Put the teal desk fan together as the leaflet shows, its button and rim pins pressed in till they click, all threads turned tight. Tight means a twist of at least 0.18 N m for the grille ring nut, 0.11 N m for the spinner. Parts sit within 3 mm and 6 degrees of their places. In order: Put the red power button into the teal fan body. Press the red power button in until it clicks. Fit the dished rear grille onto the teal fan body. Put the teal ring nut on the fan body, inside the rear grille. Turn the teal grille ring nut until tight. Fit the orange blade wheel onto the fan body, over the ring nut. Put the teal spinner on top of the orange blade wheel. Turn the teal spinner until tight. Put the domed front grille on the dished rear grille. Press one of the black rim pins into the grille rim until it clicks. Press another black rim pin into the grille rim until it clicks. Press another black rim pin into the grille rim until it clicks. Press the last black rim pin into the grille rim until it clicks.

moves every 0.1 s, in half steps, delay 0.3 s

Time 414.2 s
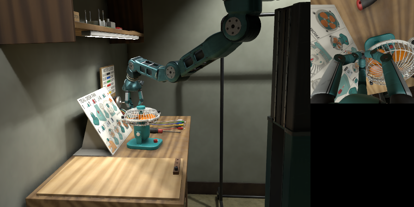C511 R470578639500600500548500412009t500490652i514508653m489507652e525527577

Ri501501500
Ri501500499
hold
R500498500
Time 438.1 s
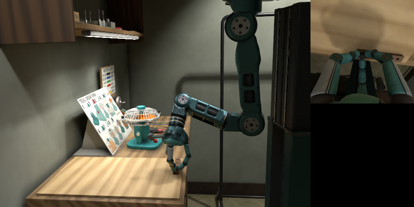C511 R518613524500600500548500588015t500485652i513508653m486508652e587570521

Rt500505497i493496495m507496496
Rt500508495i489494492m511494493
Ri489493493
hold
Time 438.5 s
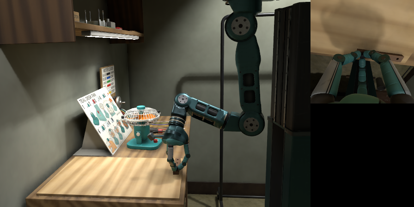C511 R518613524500600500548500588010t500487653i511506653m488507653e587570521

hold
hold
hold
R500502500
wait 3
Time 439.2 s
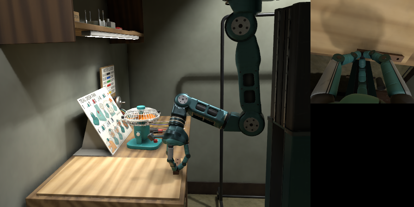C511 R518613524500600500548500588008t500488652i510506652m488507652e588570521

R500482500
R499460501500502500500
R491438514500512500500
R479426530500528500500
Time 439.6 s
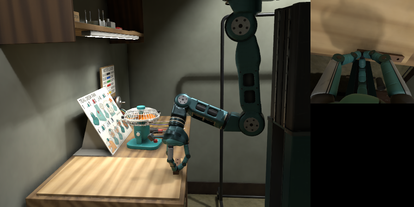C511 R518613524500600500548500588008t500488652i510506652m488507652e588570521

R465432554500546500500
R456442576500558500500
R451446591500562500500
R451448597501560499500
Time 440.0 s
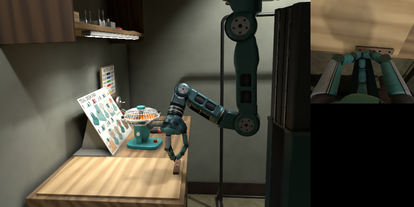C511 R516601527500600500557500582008t500488652i510506652m488507652e582571522

R454452603501554499500
R458454604500546500500
R462456609501540501500t500508496i490494495m510494494
R466460610503536500500
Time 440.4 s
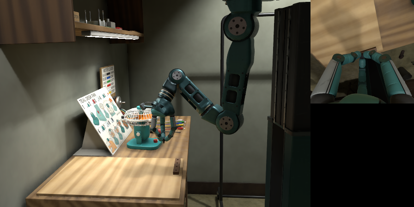C511 R506588546500600500587500549008t500488652i510506652m488507652e567570530

R470462609503530500500
R475464605503526500500
R482470593501520501500
R491476576500516500500
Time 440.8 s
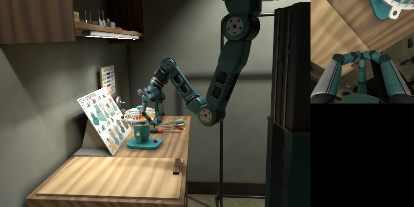C511 R498580567500600499598500522008t500488652i510506652m488507652e553565543

R497484549501510499500
R498490527503506500500
R499496514
R500498508
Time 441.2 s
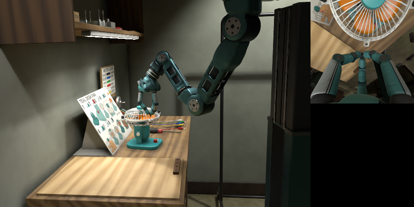C511 R494572591500600499600500502008t500488652i510506652m488507652e546558556

hold
hold
hold
hold
